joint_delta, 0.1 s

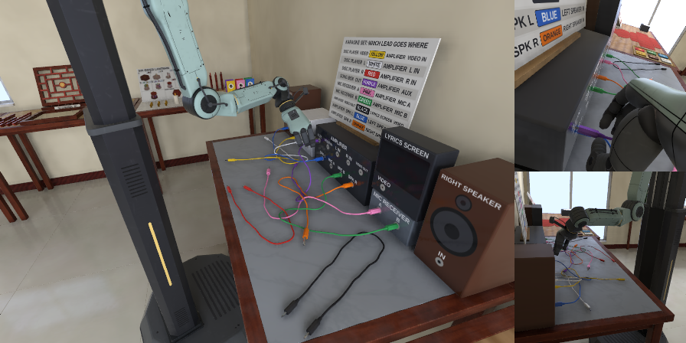R joints -6 4 90 -42 -97 124, 527 -110 893, 32 -15 -93, -42 -91 0, 7, tips 22 38 129, 24 76 131, 8 52 89, -13 48 79. Torso joints 803. Base. Camera -145 -803 1310, 45 75 -49, 84 -54 -6

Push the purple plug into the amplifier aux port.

R500500500500499500498t500502500i500496500m500500500r500500500 B500500500
